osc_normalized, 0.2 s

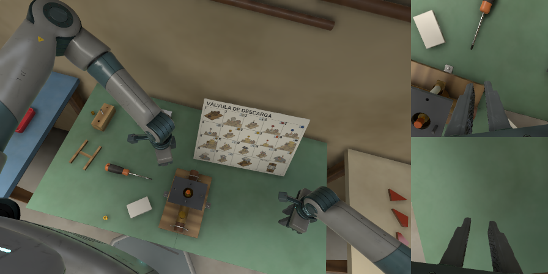R 427 -435 147, 0 0 -100, 99 -12 0, 31. L 448 55 164, 0 0 -100, 80 59 0, 18. Base. Camera 165 -131 1037, 45 8 -89, 36 -93 10

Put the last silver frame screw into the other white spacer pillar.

[0.000, 0.000, 0.000, 0.000, 0.000, 0.000, 0.52, 0.097, 0.291, -0.021, 0.003, 0.003, 0.201, 0.72, 0.000, 0.000, 0.000]
